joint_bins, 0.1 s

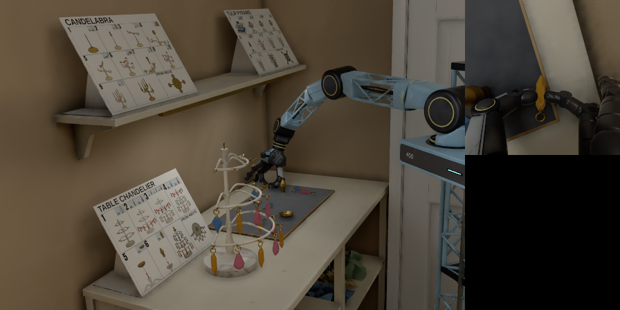R joints 76 80 -5 47 32 55 -29, 351 -861 15, 36 5 -93, 38 -92 10, 10, tips 0 -21 157, 30 109 169, 0 13 159, -30 108 170. Torso joints 651. Base. Camera 1190 1319 788, -29 -92 -26, -95 31 -5

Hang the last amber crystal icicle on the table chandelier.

128 128 128 128 128 128 128 0 128 128 128 128 126 129 128 128 128 128 126 129 128 128 128 128
